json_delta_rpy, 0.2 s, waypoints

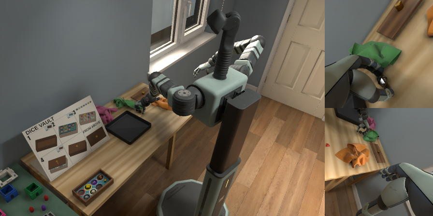R 439 -408 212, 0 2 -100, 73 68 2, 81, tips 13 -10 103, 18 89 104, 3 90 105, -11 90 102. L 586 38 12, 1 0 -100, -99 -14 -1, 39, tips 12 -13 105, 20 -65 105, 6 -65 105, -8 -34 56. Base. Camera -529 970 1194, 55 -57 -62, -67 -73 8

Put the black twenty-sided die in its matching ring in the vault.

{"right": {"position": {"x": -0.4, "y": 0.0, "z": 0.2}}, "left": {"position": {"x": 0.0, "y": 0.0, "z": 2.0}, "rotation": {"roll": 0.0, "pitch": -0.1, "yaw": 0.1}, "grip": 0.35, "thumb": {"thumb_x": 0.0, "thumb_y": -6.3, "thumb_z": 0.0}, "index": {"index_x": 0.0, "index_y": 5.0, "index_z": 0.0}, "middle": {"middle_x": 0.0, "middle_y": 5.3, "middle_z": 0.0}, "ring": {"ring_x": 0.0, "ring_y": 0.0, "ring_z": 0.1}}, "base": {"forward": 0.0, "left": -0.2, "turn_left": 0.0}}
